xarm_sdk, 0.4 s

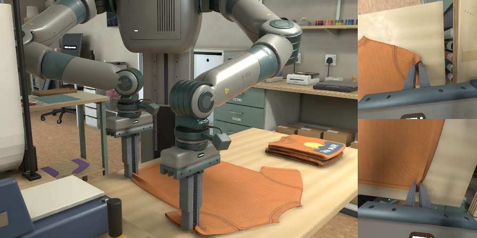R 470 10 14, 0 0 -100, 82 -57 0, 11. L 711 214 14, 0 0 -100, 82 -57 0, 10. Base. Camera 1364 300 388, -96 -17 -23, -17 99 0
right.set_servo_cartesian([470.1, 10.4, 14.4, 179.8, -0.2, 55.4])
right.set_gripper_position(72)
left.set_servo_cartesian([711.1, 213.8, 14.5, 179.8, -0.1, 55.4])
left.set_gripper_position(68)
base.move(0.0, 0.0, 0.0)

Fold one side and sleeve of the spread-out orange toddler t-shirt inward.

right.set_servo_cartesian([464.8, 13.6, 11.5, 179.8, -0.1, 55.4])
right.set_gripper_position(52)
left.set_servo_cartesian([705.0, 218.4, 10.3, 180.1, 0.3, 55.4])
left.set_gripper_position(2)
